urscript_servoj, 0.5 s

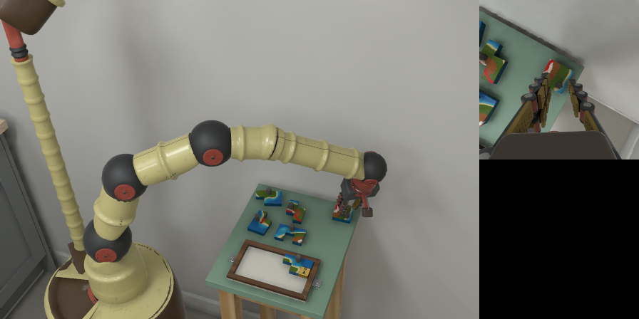R joints 20 22 38 55 27 69 -104, 719 -122 67, 12 41 -90, 96 -28 0, 30. Torso joints 96. Camera -57 -1113 1313, 30 70 -65, 90 -44 -5
servoj([0.3466, 0.3801, 0.6573, 0.9548, 0.4733, 1.2118, -1.8130])
rq_move(197)
set_torso([0.096])

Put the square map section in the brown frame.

servoj([0.3427, 0.3940, 0.6744, 0.9598, 0.4851, 1.1816, -1.8346])
